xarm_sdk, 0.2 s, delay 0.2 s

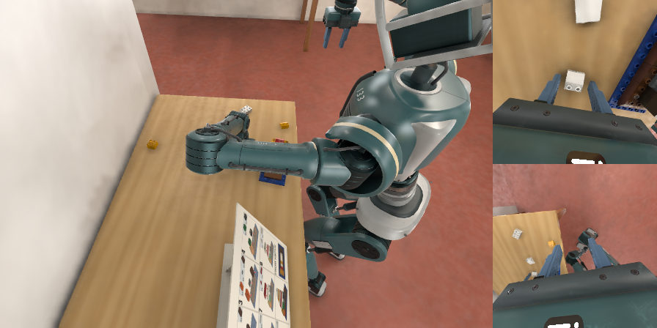R 360 -299 308, 1 0 -100, -72 -70 0, 50. L 409 185 22, 0 0 -100, -90 -44 1, 52. Base. Camera 1 650 815, 38 -48 -79, -77 -64 2
right.set_servo_cartesian([359.7, -298.8, 308.0, -179.7, -0.5, -45.9])
right.set_gripper_position(390)
left.set_servo_cartesian([409.4, 184.5, 22.0, 179.6, -0.1, -63.8])
left.set_gripper_position(405)
base.move(0.0, 0.0, 0.0)

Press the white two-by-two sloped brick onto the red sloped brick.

right.set_servo_cartesian([359.8, -299.0, 308.1, -179.7, -0.5, -45.9])
left.set_servo_cartesian([409.5, 184.6, 22.0, 179.7, -0.2, -63.8])
left.set_gripper_position(15)
